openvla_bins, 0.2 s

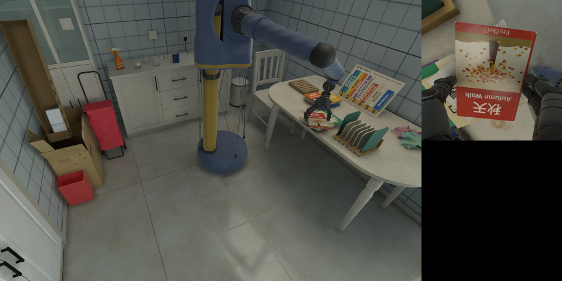R 798 -168 1682, -1 77 64, -100 -5 5, 142, tips 0 -85 176, 15 79 178, -15 79 178. Base. Camera 1754, 1 -77 -64

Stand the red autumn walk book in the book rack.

125 128 128 128 106 109 213 128 128 128 128 128 128 128 128 128 128 128 128
